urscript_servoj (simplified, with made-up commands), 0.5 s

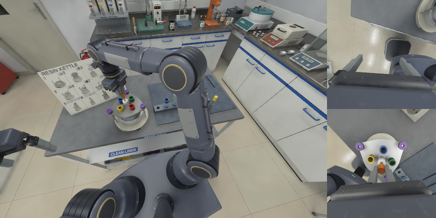R joints -40 41 -8 67 -11 84 -12, 479 29 238, 0 0 -100, 75 -66 0, 20. L joints -22 -19 -20 106 -26 93 2, 271 341 286, 0 0 -100, 0 -100 0, 110. Torso joints 486. Base. Head -22 55. Camera 38 -25 659, 53 -22 -82, -37 -93 0
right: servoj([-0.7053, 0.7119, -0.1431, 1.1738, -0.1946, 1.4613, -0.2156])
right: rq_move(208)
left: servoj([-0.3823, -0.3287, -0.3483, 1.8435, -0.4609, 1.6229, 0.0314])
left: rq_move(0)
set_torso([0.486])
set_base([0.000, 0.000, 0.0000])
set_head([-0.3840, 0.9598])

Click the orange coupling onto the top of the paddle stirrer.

right: servoj([-0.7067, 0.7114, -0.1429, 1.1694, -0.1959, 1.4703, -0.2148])
right: rq_move(255)
left: servoj([-0.3824, -0.3297, -0.3474, 1.8430, -0.4609, 1.6242, 0.0316])
set_base([0.000, 0.000, 0.0003])
